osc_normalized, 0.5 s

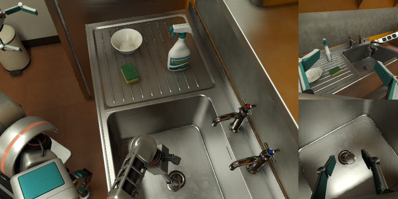R 354 -695 850, 21 -44 -87, -89 -45 2, 75. L 401 -30 1251, 32 -94 -15, -92 -26 -29, 144. Camera 38 -775 1915, 44 28 -85, 53 -85 0

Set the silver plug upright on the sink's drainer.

[0.024, 0.026, -0.644, 0.088, 0.023, 0.121, -0.04, 0.000, 0.000, 0.000, 0.000, 0.000, 0.000, -1.00]
